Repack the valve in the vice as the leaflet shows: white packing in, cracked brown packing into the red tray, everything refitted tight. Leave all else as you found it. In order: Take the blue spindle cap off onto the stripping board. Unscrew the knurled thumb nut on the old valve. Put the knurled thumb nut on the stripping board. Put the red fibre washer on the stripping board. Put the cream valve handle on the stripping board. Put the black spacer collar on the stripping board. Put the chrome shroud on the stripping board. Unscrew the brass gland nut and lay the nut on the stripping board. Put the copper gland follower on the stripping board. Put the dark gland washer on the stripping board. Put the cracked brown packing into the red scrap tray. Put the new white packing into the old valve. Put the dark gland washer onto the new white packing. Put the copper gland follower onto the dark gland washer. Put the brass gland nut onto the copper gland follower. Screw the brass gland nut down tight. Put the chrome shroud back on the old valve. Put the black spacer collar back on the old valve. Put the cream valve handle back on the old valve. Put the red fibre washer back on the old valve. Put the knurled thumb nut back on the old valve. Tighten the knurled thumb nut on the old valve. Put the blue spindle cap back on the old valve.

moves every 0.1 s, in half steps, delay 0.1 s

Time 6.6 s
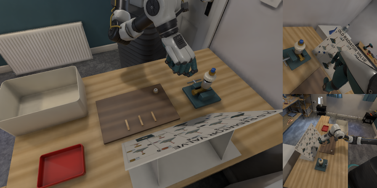C552 R539595348501600499563499423030t516514611i516574608m506544574r490540566l479539560e480594416

R567506528498526500500t501510497i500496500
R569506528498514500500t500507498i501491497m500500499r500500499l500501499
R569508526498518500500t500499500i500499500m501500500r499500500
R569508526498528500500t500499500i500501500m500500501r499500500
R569506528498524500500t500501500i500499500m500500501
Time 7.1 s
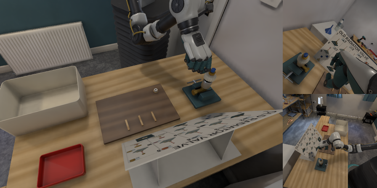C552 R556598354501600498546498411017t517523606i517566607m507544574r490540566l479540559e506601424

R569506528498512500500t501514496i502487494m500500498r500500498l500500498
R565510526498516500500t501502500i500501500m500500499r501500500l500499500
R561510524498528500500m500500501
R549516520498530500500t500495502m500500501r500500501
R539520517498522500500
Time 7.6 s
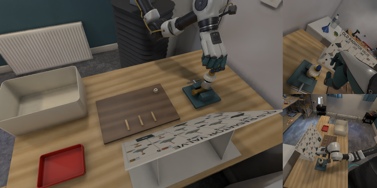C552 R572601360501600497528497404014t518527606i517567607m506543574r490540566l478539559e526601435

R524524511
R516522509
R506520506
R502516504
hold
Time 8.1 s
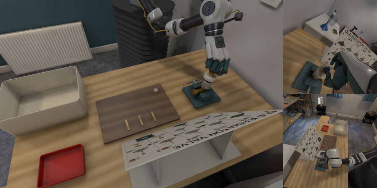C552 R577607361501600496521496402015t517526606i517568607m506543574r490540566l478539559e531602441

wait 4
R500496504
R500494506
R500492506
R500494504
hold
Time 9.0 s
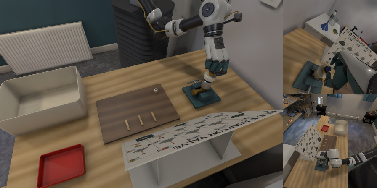C552 R577607362501600496521496402015t517526606i517568607m506543574r490540566l478539559e531603441

hold
R500502502t500502500i500498500
R500506504t500505500i500496501
Ri500496501
Ri500495500
R500496502t500502500i501495500
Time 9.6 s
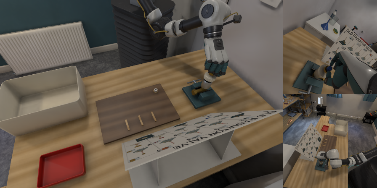C552 R577609362501600496521496402009t517530606i517565608m506543574r490540566l478539559e531603442

Ri501495500
Rt500502500i501495500
R500496502t500497500i500495500
Rt501503498i501496497
Rt502514493i503488492m500500498r500500498l501501498
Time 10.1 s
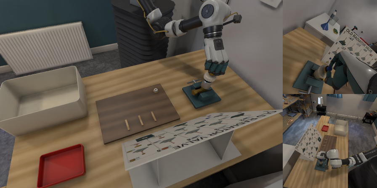C552 R577609362501600496521496402006t517530607i518558609m506543574r490540566l478539559e531603442

Rt503523487i505481485m500500497r500500497
Rt503524486i503479484m500500497r500500497l501501497
Rt503525485i502477483m500500497r500500497
Rm500500497r500500497l500500498
Rt505524484m500500497r500500497l500500498
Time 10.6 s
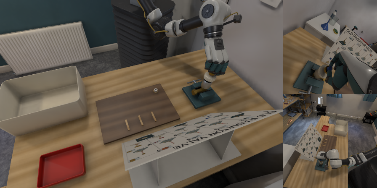C552 R577609362501600496521496402003t516533607i518558608m507544570r490540562l479540556e531603442

Rm500500497r500500497l500500498
hold
Rm500500497r500501497l500501498
R498494502
R498490502
R498486502m500501498r500501499l500501499
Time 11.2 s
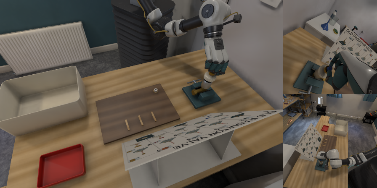C552 R577609362501600496521496402002t516533607i518558608m507544565r490541557l478541552e531603442

R500482502
R500480502
R500484502t505524483r499501499
R500492502
R500494502
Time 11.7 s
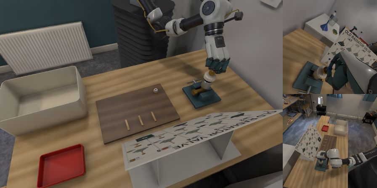C552 R577606362501600496521496402003t517534607i518558609m507545563r490542556l478542551e531602441

R500494504
hold
R500494504
hold
hold
hold
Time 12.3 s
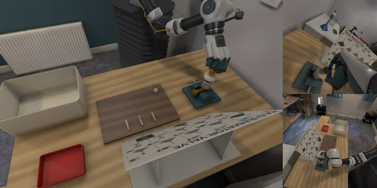C552 R577605362501600496521496402003t517533607i518558609m507545563r489542556l478542551e532602441

R500486502t504521486i505480486r500501499l500500499
R498476502t503516489i504483489m500501499
R492466500t503513492i503486492
R480468497t502511493i503488493
R458488490500498500500t501510494i502489494
R433516480500496500500t500509495i501490494
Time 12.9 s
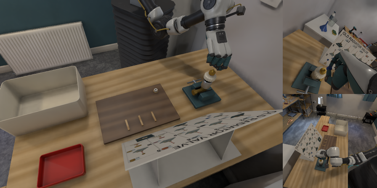C552 R576601361501600496521496402004t519533607i519558609m507546562r490543555l478542550e532600439

R411540473500494500500t500508495
R401548470500494500500t501507496i502491495
R399550470500494500500
R399548470500494500500t500507496i501492495
R399550468500492500500
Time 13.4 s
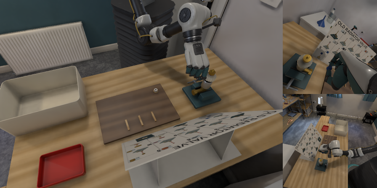C552 R555610354501600496525496403004t519533606i519558609m507546562r490543555l478542550e510608433

R399550468500492500500t500506497
R399550470500494500500
R399548470500494500500
R397550468500494500500i501492496
R399550468500492498500
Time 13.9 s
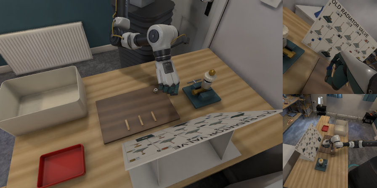C552 R530623346500600497531497405004t518533606i518559608m507546562r490543555l478542550e474607428

R401550470
R405548471500494500500
R425550477
R447550484498496500500
R474544493
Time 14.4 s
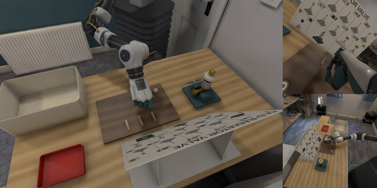C552 R507636338501600497536497407004t518533606i518559608m507546562r490543555l478542550e448594427

R490532500
R500516504
hold
hold
R500496502
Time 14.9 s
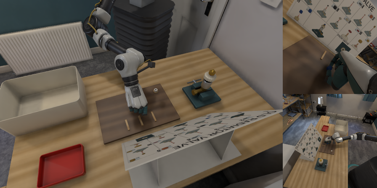C552 R503644337501600496537496407004t518533606i518559608m507546562r490543555l478542550e448596429

hold
R500500500
R498508500
R498512500
R498512500
R500508502
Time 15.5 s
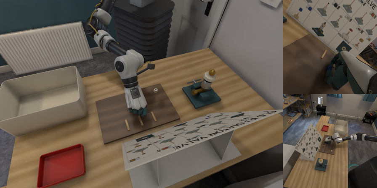C552 R503646337501600496537496407004t518533606i518559608m507546562r490543555l478542550e449597429

R500504502
hold
R500498502
Rt499506497i502492496
hold
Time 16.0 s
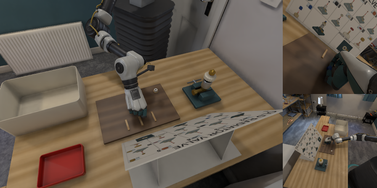C552 R503647337501600496537496407004t518533606i518559608m507546562r490543555l478542550e450598430

hold
hold
Rt500504498i500494497
R500496502500502500500t500501499i500498499
R500496502500504500500t500499500i500501500
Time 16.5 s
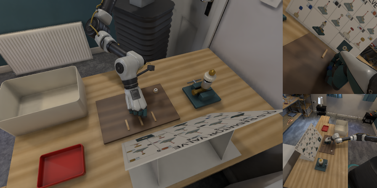C552 R503647337501600496537496407004t517533606i518559609m507546562r490543555l478542550e450598430

R502494502t500496500i500503500
R502484504t500494502i500505500
R502470504t499487502i499513499m500499505r500498504l501499504
R506450506500502500500t500493501i499510499m500499506r500499504l500499503
R518436509500504500500t500497498i499505499m500500506r500498507l501498505
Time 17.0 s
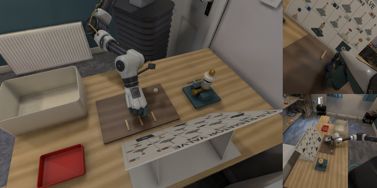C552 R503644337501600496535496406019t517523608i518569608m507545565r490542557l478541552e449597429

R549432518500512500500m500500506r500499504l500499502
R577438527500520500500t500501499m500499505r500500502l501498503
R597446535500526500500m500499504r500500502l501499503
R601446536500526500500
R605446538500528500500r500500502
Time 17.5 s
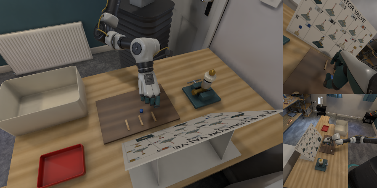C552 R519630342501600496521496402019t517523606i517571608m507544573r490541563l479539558e460603428

R603446538500528500500m500500501r500500502l500500501
R603448538500528502500l500500501
R601448536500526502500
R605446538500526500500
R603444538500528500500
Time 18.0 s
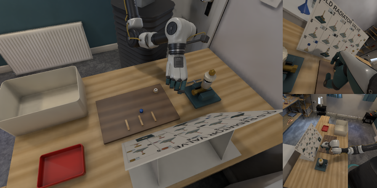C552 R544618351500600496498496400019t517523606i517571608m507544574r490541565l478539559e499611433

R603446538500528500500
R603446538500528502500
R599448538500526502500
R593454537500524500500
R569488528500518500500
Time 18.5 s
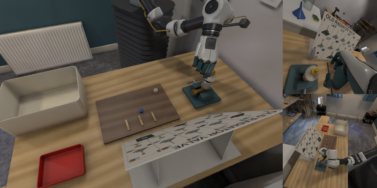C552 R569605359499600497475496403019t517523606i517571608m507544574r490541565l478539559e532601439

R545522518500510500500
R518538509
R506530504
R498516502
R500504502
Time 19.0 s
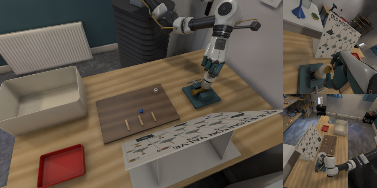C552 R577610362499600497469497405019t517523606i517571608m507544574r490541565l478539559e539597443

R500496502
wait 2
R500500504t500505500i500495500
R500502504
R500502504i500495500
Rt500497500i501495500
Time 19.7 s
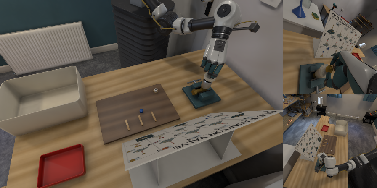C552 R577611362499600497469497405014t517526606i517567608m507544574r490541565l478539559e539598444

R498498502i501495500
Ri501495500
Rt501507498i501494497m500500499r500500499l501501499
Rt501515495i502489493m500500497r500500497l501501498
Rt502520492i503484490l501500497
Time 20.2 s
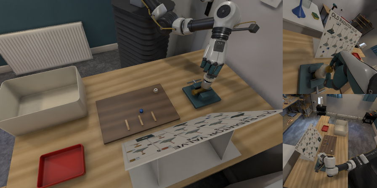C552 R577612362499600497469497405012t517525606i518562608m507544574r490541565l479539559e538598444

Rm500500497r500500497l501500497
Rt502520491i504481489m500500497r500500497
R500496502498498500500m500500497l500500498
R500498502498484500500i504480488m500500497r500500497l500500498
R500498500500468500500
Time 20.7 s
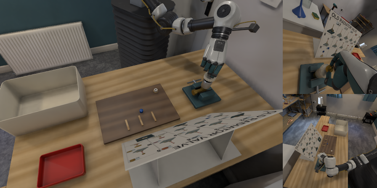C552 R577611362499600497470496405010t517528607i518563608m507544569r490541561l479539555e538598444

R500498500500450500500m500500497r500501497l500501498
R500498500500438500500
R500498500498430500500m500500497r500501498
R500498500500428500500r500501498l500501499
R500498500500430500500
